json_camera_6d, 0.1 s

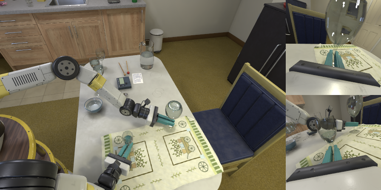R -68 250 759, 34 -45 83, 93 27 -24, 8. L 161 154 839, 94 33 5, -21 69 -69, 9. Camera 752, 1 -71 -71
{"right": {"position": [-0.068, 0.250, 0.759], "rotation": [0.110, -0.854, -0.509, 0.933, 0.265, -0.244], "gripper": 0.008}, "left": {"position": [0.161, 0.154, 0.839], "rotation": [0.266, -0.641, -0.720, -0.208, 0.691, -0.692], "gripper": 0.009}}

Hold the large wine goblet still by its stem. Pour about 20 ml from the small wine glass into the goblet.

{"right": {"position": [-0.067, 0.249, 0.759], "rotation": [0.110, -0.854, -0.509, 0.933, 0.265, -0.243], "gripper": 0.006}, "left": {"position": [0.161, 0.153, 0.838], "rotation": [0.265, -0.640, -0.722, -0.208, 0.693, -0.690], "gripper": 0.007}}
